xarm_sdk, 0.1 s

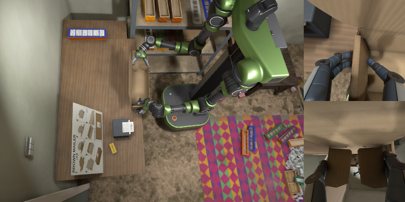R 527 -155 843, 14 89 -44, -99 12 -8, 126, tips 0 -75 146, 12 73 147, -12 74 146. L 577 158 840, 53 -5 -85, -10 -100 0, 39, tips 0 39 145, 12 -18 146, -12 -17 146. Base. Camera 731 596 2367, -17 -30 -94, -98 13 13
right.set_servo_cartesian([527.1, -154.8, 842.6, -169.8, 63.6, -87.9])
right.set_gripper_position(850)
right.move_thumb(0.0, -75.2, 145.9)
right.move_index(11.5, 73.2, 146.6)
right.move_middle(-11.5, 73.8, 146.4)
left.set_servo_cartesian([577.2, 158.1, 839.8, 179.8, -32.0, -5.5])
left.set_gripper_position(263)
left.move_thumb(0.0, 38.9, 145.4)
left.move_index(11.5, -17.8, 146.2)
left.move_middle(-11.5, -16.7, 146.3)
base.move(0.0, 0.0, 0.0)

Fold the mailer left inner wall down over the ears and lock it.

right.set_servo_cartesian([526.9, -155.0, 842.8, -169.6, 63.6, -87.6])
right.set_gripper_position(781)
right.move_thumb(0.0, -71.3, 147.0)
right.move_index(11.5, 72.7, 146.9)
right.move_middle(-11.5, 68.6, 148.0)
left.set_servo_cartesian([577.7, 158.9, 837.5, 179.9, -32.0, -5.6])
left.set_gripper_position(235)
left.move_thumb(0.0, 38.4, 146.1)
left.move_index(11.5, -13.8, 146.2)
left.move_middle(-11.5, -12.7, 146.3)
